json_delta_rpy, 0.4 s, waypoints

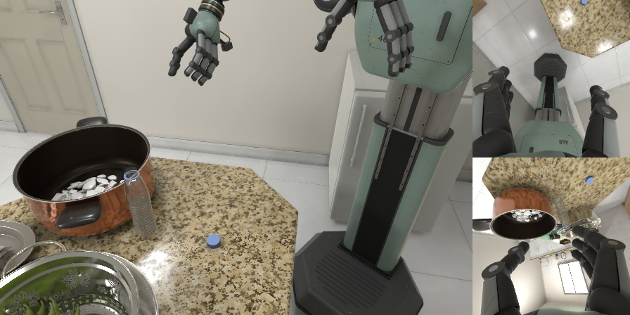R 515 -362 306, 69 12 -71, -1 99 15, 72, tips 0 -47 146, 23 43 147, 0 43 147, -23 43 147. L 411 11 411, 0 0 -100, 0 -100 0, 126, tips 0 76 145, 23 -74 147, 0 -74 147, -23 -74 147. Camera 960 270 610, -56 -58 -59, -71 70 -2

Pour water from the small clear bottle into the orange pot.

{"right": {"position": {"x": 41.4, "y": 25.4, "z": -34.4}, "rotation": {"roll": 3.4, "pitch": -17.5, "yaw": -1.3}, "grip": 0.59, "thumb": {"thumb_x": 0.0, "thumb_y": -0.1, "thumb_z": -0.4}, "index": {"index_x": 0.0, "index_y": 2.1, "index_z": 0.0}, "middle": {"middle_x": 0.0, "middle_y": 2.1, "middle_z": 0.0}, "ring": {"ring_x": 0.0, "ring_y": 2.1, "ring_z": 0.0}}, "left": {"position": {"x": -0.1, "y": 0.5, "z": 0.0}, "rotation": {"roll": 0.0, "pitch": -0.1, "yaw": 0.0}}}
